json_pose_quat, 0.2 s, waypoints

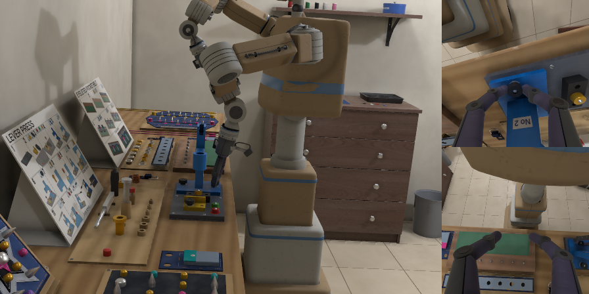R 256 -80 280, -51 -2 -86, -1 100 -1, 47, tips 0 -33 146, 0 32 146. L 262 243 38, 20 -5 -98, 22 98 -1, 21, tips 0 18 145, 0 -19 146. Base. Camera 300 1895 562, -3 -97 -24, -100 2 5
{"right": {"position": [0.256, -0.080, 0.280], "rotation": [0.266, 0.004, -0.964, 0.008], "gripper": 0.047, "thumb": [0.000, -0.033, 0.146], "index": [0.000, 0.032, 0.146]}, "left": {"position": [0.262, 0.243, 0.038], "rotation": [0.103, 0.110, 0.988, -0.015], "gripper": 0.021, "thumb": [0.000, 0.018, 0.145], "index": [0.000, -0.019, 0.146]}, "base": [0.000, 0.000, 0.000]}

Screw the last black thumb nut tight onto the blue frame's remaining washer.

{"right": {"gripper": 0.048, "index": [0.000, 0.031, 0.147]}, "left": {"rotation": [0.103, 0.115, 0.988, -0.015], "gripper": 0.027, "thumb": [0.000, 0.022, 0.145], "index": [0.000, -0.022, 0.146]}}
